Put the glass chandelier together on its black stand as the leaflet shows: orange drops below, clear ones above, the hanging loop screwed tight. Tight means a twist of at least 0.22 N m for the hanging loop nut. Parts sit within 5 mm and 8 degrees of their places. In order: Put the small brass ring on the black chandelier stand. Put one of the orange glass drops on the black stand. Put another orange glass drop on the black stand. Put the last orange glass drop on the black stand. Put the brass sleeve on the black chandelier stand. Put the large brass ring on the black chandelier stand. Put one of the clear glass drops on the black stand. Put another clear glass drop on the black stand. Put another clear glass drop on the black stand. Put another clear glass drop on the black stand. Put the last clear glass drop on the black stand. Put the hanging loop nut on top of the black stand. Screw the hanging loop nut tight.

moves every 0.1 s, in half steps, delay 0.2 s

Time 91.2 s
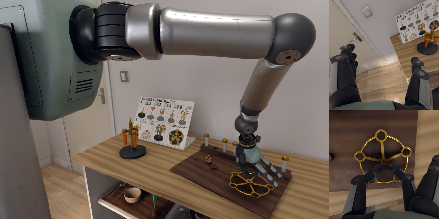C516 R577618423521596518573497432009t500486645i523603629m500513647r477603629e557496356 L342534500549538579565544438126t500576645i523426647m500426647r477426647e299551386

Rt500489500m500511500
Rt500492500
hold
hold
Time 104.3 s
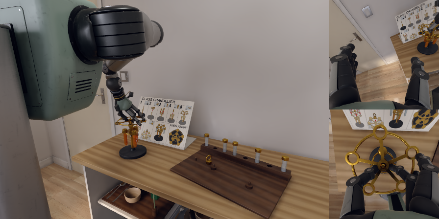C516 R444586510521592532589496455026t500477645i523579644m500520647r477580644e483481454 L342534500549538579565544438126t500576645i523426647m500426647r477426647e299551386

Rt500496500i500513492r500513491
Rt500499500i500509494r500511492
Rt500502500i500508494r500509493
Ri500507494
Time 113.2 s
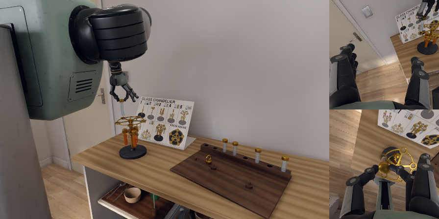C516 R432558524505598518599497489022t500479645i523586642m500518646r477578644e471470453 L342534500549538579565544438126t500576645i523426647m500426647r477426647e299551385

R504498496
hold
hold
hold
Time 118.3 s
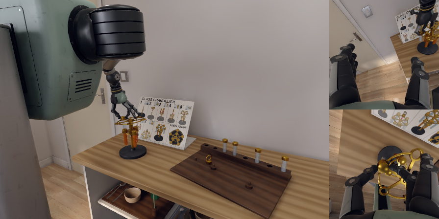C516 R432585525512599512599489489027t500476645i523587642m500521646r477578644e457489454 L342534500549538579565544438126t500576645i523426647m500426647r477426647e299551385

Rt500497500i500509494r500514492
Rt500499500m500502500r500513491
Ri500508493r500511492
Ri500506495r500508494
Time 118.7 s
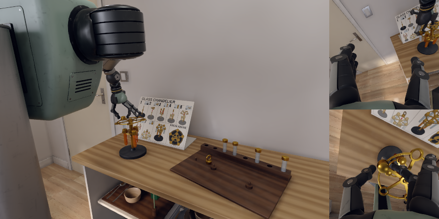C516 R432585525512599512599489489037t500471645i523595636m500526646r477594636e457489454 L342534500549538579565544438126t500576645i523426647m500426647r477426647e299551385

Ri500506495r500505496
hold
Rr500501499
hold
R503494496
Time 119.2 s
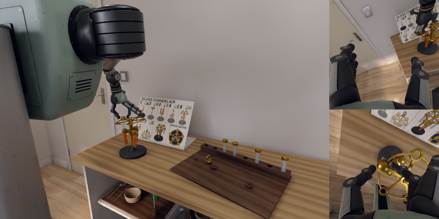C516 R432585525512599512599489490037t500471645i523602629m500526646r477602630e457489454 L342534500549538579565544438126t500576645i523426647m500426647r477426647e299551385

R503472496
R506446495t500499500m500502500
R524424490501500502500
R548414485504500503500
R574426479505500502500
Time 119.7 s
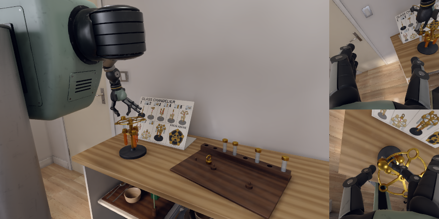C516 R433575524512599512599489490039t500471645i523602629m500527647r477602629e462481455 L342534500549538579565544438126t500576645i523426647m500426647r477426647e299551385

R592452474
R605472472503502501500
R606486470505502502500
R606496470505500502500
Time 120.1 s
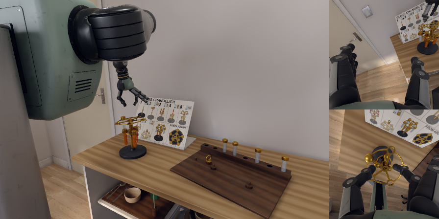C516 R452563520511598516599491489040t500471645i523602629m500528647r477602629e485469452 L342534500549538579565544438126t500576645i523426647m500426647r477426647e299551385

R606502470503500501500
R606508470503500501500
R606512472505500502500
R606516472505500502500
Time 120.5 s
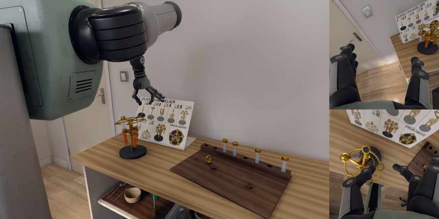C516 R475563514510598519599492488040t500471645i523602629m500528647r477602629e507467444 L342534500549538579565544438126t500576645i523426647m500426647r477426647e299551385

R606518470504502500500
R604520471504502500500
R602522472505500502500
R604526471505500502500
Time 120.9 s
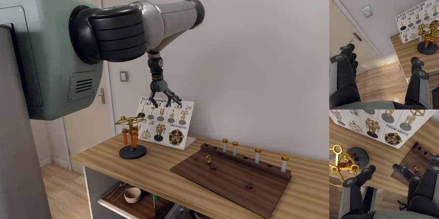C516 R495567509510597522599493487040t500471645i523602629m500528647r477602629e525468434 L342534500549538579565544438126t500576645i523426647m500426647r477426647e299551385

R602526472
R602528472504502500500e547512450
R602530472505502502500
R600532472505500502500
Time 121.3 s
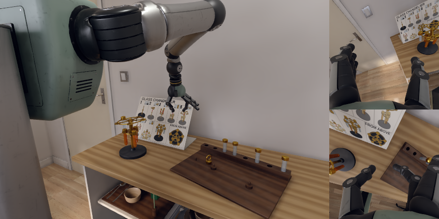C516 R517573503509596525599495487040t500471645i523602629m500528647r477602629e538472422 L342534500549538579565544438126t500576645i523426647m500426647r477426647e299551385

R600534472504500500500
R600534472506500499500
R598536473507502501500e534544452
R598540472505502502500e527544460
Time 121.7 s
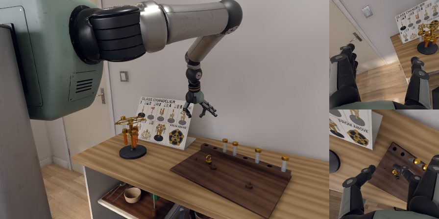C516 R539580498508595529599496486040t500471645i523602629m500528647r477602629e546477411 L342534500549538579565544438126t500576645i523426647m500426647r477426647e299551385

R598542472505500502500
R592544474504500500500
R586546475504502500500
R561540483504502500500
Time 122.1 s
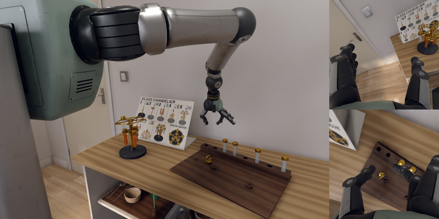C516 R561590492507594532599497486040t500471645i523602629m500528647r477602629e551485404 L342534500549538579565544438126t500576645i523426647m500426647r477426647e299551385

R534530488504500500500
R511514495
R501502497
hold
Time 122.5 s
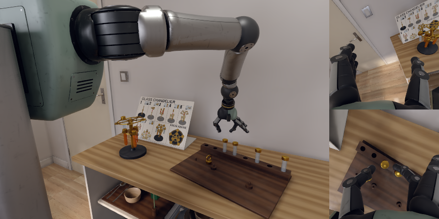C516 R573598489507594535599498485040t500471645i523602629m500528647r477602629e551490402 L342534500549538579565544438126t500576645i523426647m500426647r477426647e299551385

hold
hold
hold
R497498499
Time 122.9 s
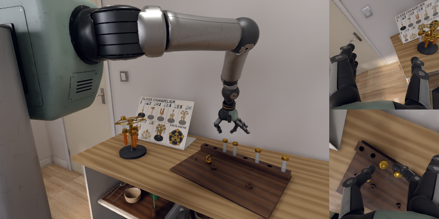C516 R573598489507593535599498485040t500471645i523602629m500528647r477602629e551490402 L342534500549538579565544438126t500576645i523426647m500426647r477426647e299551385

R496498500
R496498500
hold
hold
R498520496
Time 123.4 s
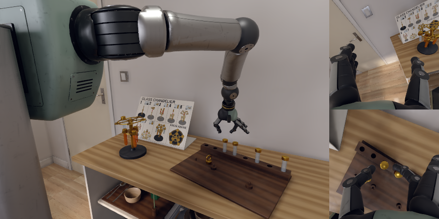C516 R572598490507593535599498485040t500471645i523602629m500528647r477602629e551490403 L342534500549538579565544438126t500576645i523426647m500426647r477426647e299551385

R499542494499502498500t500502500m500498500
R500546496t500505500m500495500
R499538498502500499500t500505500
R499526498t500505500m500495500
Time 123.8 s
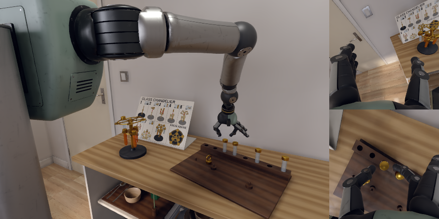C516 R572606489508594534599497485035t500473645i523602629m500525647r477602629e550494405 L342534500549538579565544438126t500576645i523426647m500426647r477426647e299551385

R498516496t500505500m500495500
Rt500505500m500495500
Rt500505500m500495500
Rt500501500m500499500
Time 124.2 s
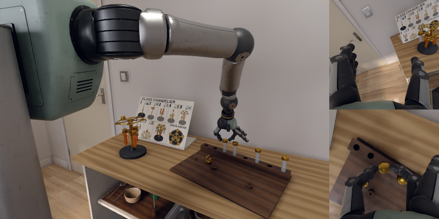C516 R572609489508593535599497485026t500478645i523602629m500521647r477602629e550496406 L342534500549538579565544438126t500576645i523426647m500426647r477426647e299551385

Rt500504499m500494498r500499501
Rt500507497i500496503m500488495r500494505
Rt500510496i500493506m500485494
R499496498m500486495r500494505
R499480498t500510497i500494505r500494505
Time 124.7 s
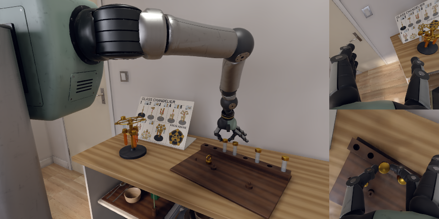C516 R572609489508593535599497485023t500479645i523600632m500519646r477599632e550496406 L342534500549538579565544438126t500576645i523426647m500426647r477426647e299551385

R499462498i500494505m500486495r500493505
R496444500i500494505r500493505
R487434502500498500500
R458434505500490500500i500497502r500495503
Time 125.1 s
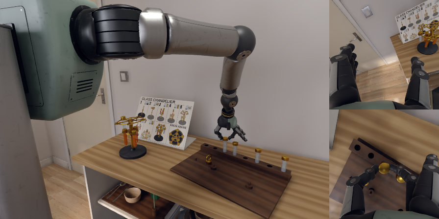C516 R572603489508593535599497485022t500480645i523592638m500519646r477591639e551492403 L342534500549538579565544438126t500576645i523426647m500426647r477426647e299551385

R428438512500484500500
R413446514500484500500
R410450516498484501500r500496502e494466510
R407452515498482501500e490466516
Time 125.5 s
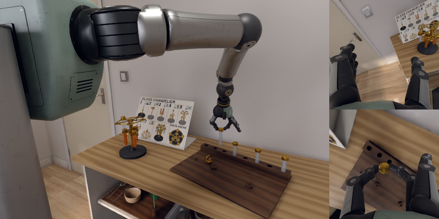C516 R559589492505593536600497494022t500480645i523587641m500519646r477586641e552485400 L342534500549538579565544438126t500576645i523426647m500426647r477426647e299551385

R407454515500482500500
R404456514500482500500r500497502
R404456514500482500500
R405458516498484501500
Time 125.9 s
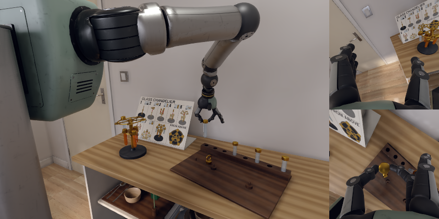C516 R538580495500593536600497507022t500480645i523587641m500519646r477583643e550479404 L342534500549538579565544438126t500576645i523426647m500426647r477426647e298551386

R405458516499484503500r500500499
R403458517501482502500
R404460514500482500500r500500499
R404462514500482500500r500497501e468472543
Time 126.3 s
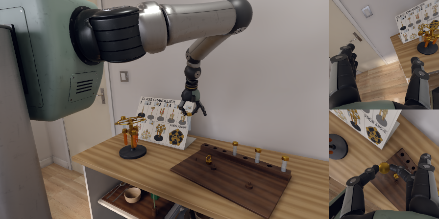C516 R520572499496593536598497518022t500480645i523587641m500519646r477581644e546474410 L342534500549538579565544438126t500576645i523426647m500426647r477426647e298551386

R403462517501484502500
R403464517501484502500
R402464515500482500500
R402466515500482500500
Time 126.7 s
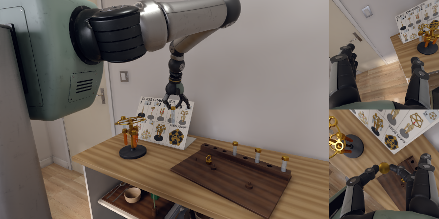C516 R496563503491593535595497532022t500480645i523587641m500519646r477579644e539469419 L342534500549538579565544438126t500576645i523426647m500426647r477426647e299551386

R402468515498482501500
R402474515500482500500
R407480515501484502500
R431494510501488502500
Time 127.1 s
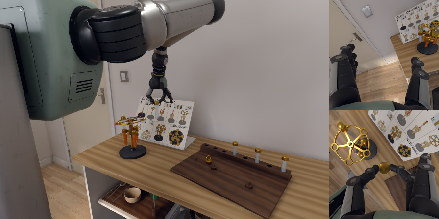C516 R477557507487594533590498544022t500480645i523587641m500519646r477578645e529465429 L342534500549538579565544438126t500576645i523426647m500426647r477426647e299551386

R462504504500492500500
R487506500e484498512
R499500498
hold
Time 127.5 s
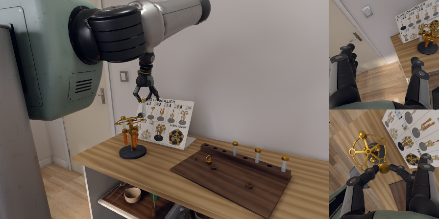C516 R464557509484594532586497551022t500480645i523587641m500519646r477578645e522464434 L342534500549538579565544438126t500576645i523426647m500426647r477426647e299551386

hold
hold
hold
hold
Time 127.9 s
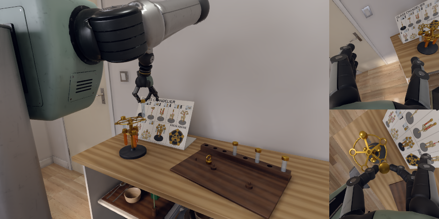C516 R464557509484593532586498551022t500480645i523587641m500519646r477578645e522464434 L342534500549538579565544438126t500576645i523426647m500426647r477426647e299551385

R503498496
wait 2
R503498496
hold
R500506496
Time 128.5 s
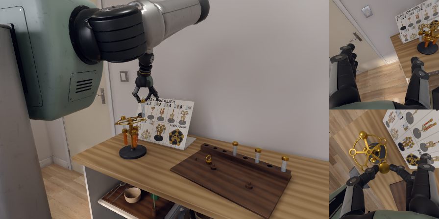C516 R464557509484593532586498551022t500480645i523587641m500519646r477578645e523464434 L342534500549538579565544438126t500576645i523426647m500426647r477426647e299551385

R495518494
R494526492
R497526495
R501524497
R501526497
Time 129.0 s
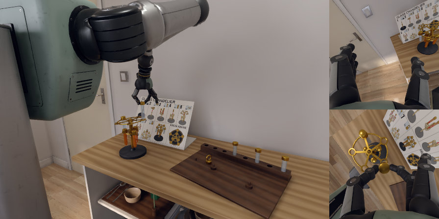C516 R463561508484594532586498551022t500480645i523587641m500519646r477578645e522467435 L342534500549538579565544438126t500576645i523426647m500426647r477426647e299551385

R503534496
R503546496
R501548497
R501542497
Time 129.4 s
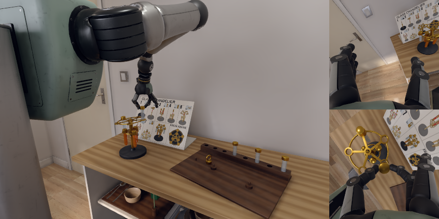C516 R463570508484594532586498551022t500480645i523587641m500519646r477578645e522472437 L342534500549538579565544438126t500576645i523426647m500426647r477426647e299551385

R501534497
R500526496
R500518496
R503510496
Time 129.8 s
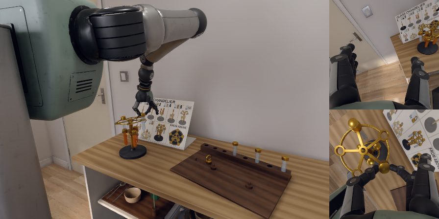C516 R463578509484594532586498551022t500480645i523587641m500519646r477578645e521477438 L342534500549538579565544438126t500576645i523426647m500426647r477426647e299551385

R503508496
R501506497
R501506497
R501506497
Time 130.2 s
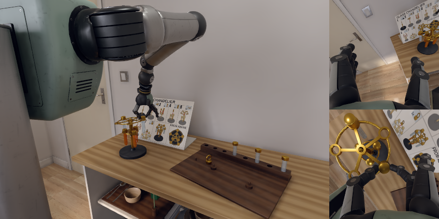C516 R463581508484594532586498551022t500480645i523587641m500519646r477578645e521478439 L342534500549538579565544438126t500576645i523426647m500426647r477426647e299551385

R501504497
R502500499
hold
hold
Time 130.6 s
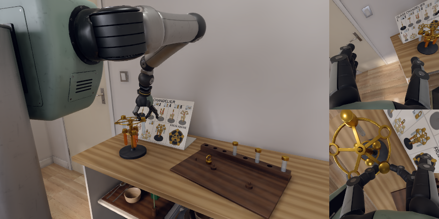C516 R463582508484594532586498551022t500480645i523587641m500519646r477578645e521479439 L342534500549538579565544438126t500576645i523426647m500426647r477426647e299551385

hold
R501500497
hold
R503500496
R503500496
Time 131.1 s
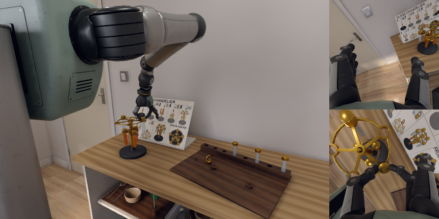C516 R463582509484594532586498551022t500480645i523587641m500519646r477578645e521479439 L342534500549538579565544438126t500576645i523426647m500426647r477426647e299551385

hold
R501496497
hold
hold
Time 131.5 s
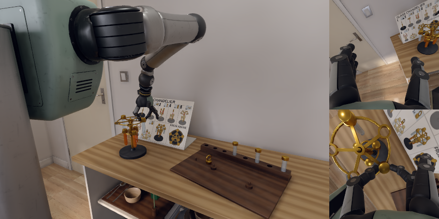C516 R463583508484593532586498551022t500480645i523587641m500519646r477578645e521479439 L342534500549538579565544438126t500576645i523426647m500426647r477426647e299551385

hold
hold
hold
R501500497
hold
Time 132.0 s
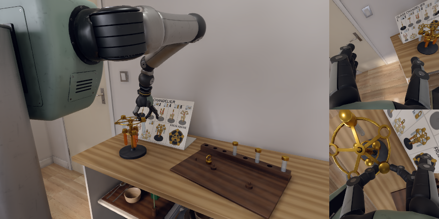C516 R463582508484594532586498551022t500480645i523587641m500519646r477578645e521479439 L342534500549538579565544438126t500576645i523426647m500426647r477426647e299551385

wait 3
Rt500505498i500501499m500493498
Rt500499500i500501500m500499500
Rm500501500
Ri500501499
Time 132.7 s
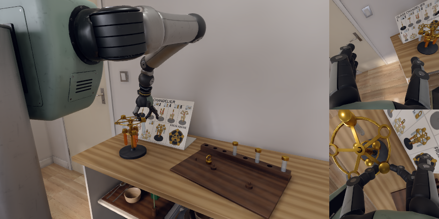C516 R463583508484593532586498551024t500478645i523586642m500520646r477578645e521479439 L342534500549538579565544438126t500576645i523426647m500426647r477426647e299551385

Rt500499500m500501500
Ri500499501
Rt500494500m500505500r500502499
Ri500508494m500505500r500512494
Ri500511492r500517491
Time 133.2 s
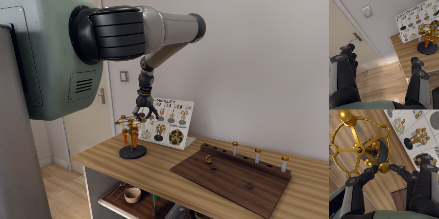C516 R463582508484593532586498551031t500475645i523587641m500523646r477579644e521479439 L342534500549538579565544438126t500576645i523426647m500426647r477426647e299551385

Ri500509493r500516490
Ri500507495r500511492
Rr500507494
Ri500504497r500508493
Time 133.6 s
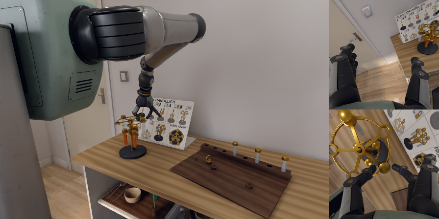C516 R463582508484593532586498551037t500472645i523594637m500526647r477595636e521479439 L342534500549538579565544438126t500576645i523426647m500426647r477426647e299551385

Ri500504497
Ri500504496r500504496
R501484497i500504496r500504496
R503460496500502500500
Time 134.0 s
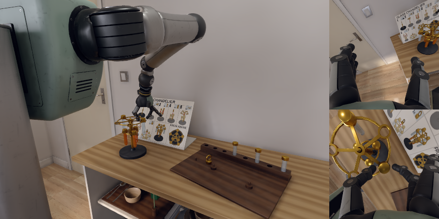C516 R463582508484593532586498551037t500472645i523598634m500526647r477600632e521479439 L342534500549538579565544438126t500576645i523426647m500426647r477426647e299551385

R519440493500510500500t500498500i500505495m500502500r500502498
R547434486497520499500
R574444479496528497500
R592466474496530497500
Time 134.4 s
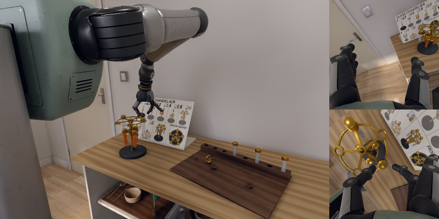C516 R470570507488594532591498541040t500471645i523597634m500528647r477598633e524473435 L342534500549538579565544438126t500576645i523426647m500426647r477426647e299551385

R603488473496530500500r500503498
R606500474496532500500
R603506473497532499500r500504496
R603510473496530497500r500503497
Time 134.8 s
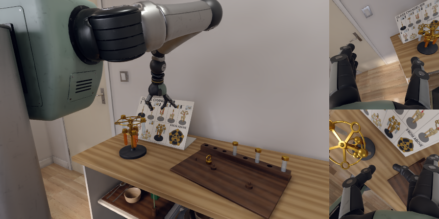C516 R489568502495595532598498522041t500470645i523598634m500528647r477599632e534471425 L342534500549538579565544438126t500576645i523426647m500426647r477426647e299551385

R602514472495530498500e530504462
R601516474496530500500e527506464
R601520474496530500500e524512468
R600522472496530500500
